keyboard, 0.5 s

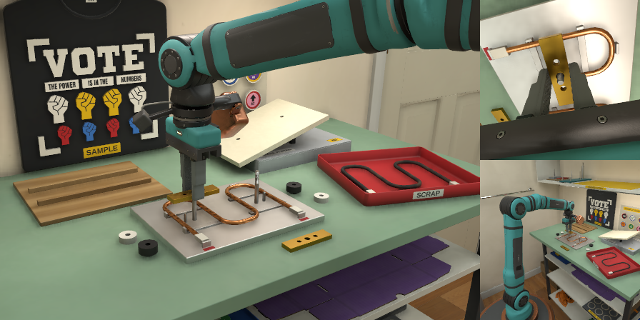R -75 361 850, 0 100 0, -56 0 83, 24. Camera 432, 1 34 94, 100 -2 0

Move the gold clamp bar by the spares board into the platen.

> f22 x23
